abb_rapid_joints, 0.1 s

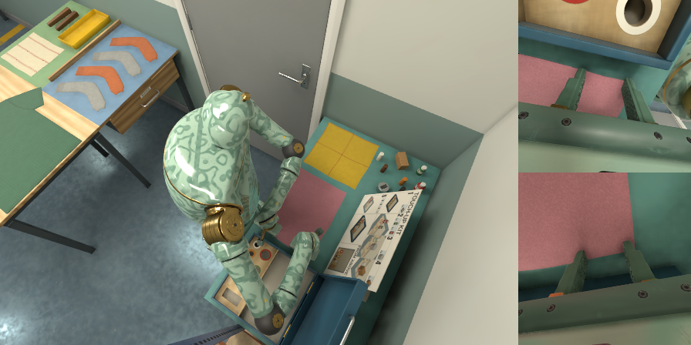R joints 46 57 -76 122 82 -95 36, 329 -242 14, 0 2 -100, 84 -55 -1, 50. L joints 66 -19 -112 92 91 -99 25, 187 -145 14, 1 0 -100, -83 55 0, 50. Torso joints 352. Base. Camera 216 -474 1288, -5 44 -90, 100 -1 -6
T_ROB_R: MoveAbsJ [46.4,57.4,-75.6,122.0,81.9,-94.8,36.4], vmax, fine, tool0;
T_ROB_R: g_MoveTo 49.9;
T_ROB_L: MoveAbsJ [65.7,-19.0,-111.5,92.1,90.6,-98.6,25.3], vmax, fine, tool0;
T_ROB_L: g_MoveTo 50.2;
Set_torso [352.3];
Set_base [0.0,0.0,0.0];

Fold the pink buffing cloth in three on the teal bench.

T_ROB_R: MoveAbsJ [46.1,57.3,-75.8,122.3,81.5,-94.8,36.9], vmax, fine, tool0;
T_ROB_R: g_MoveTo 37.9;
T_ROB_L: MoveAbsJ [65.5,-19.0,-111.4,91.2,90.4,-98.3,24.5], vmax, fine, tool0;
T_ROB_L: g_MoveTo 42.6;
Set_base [0.1,-0.1,0.0];
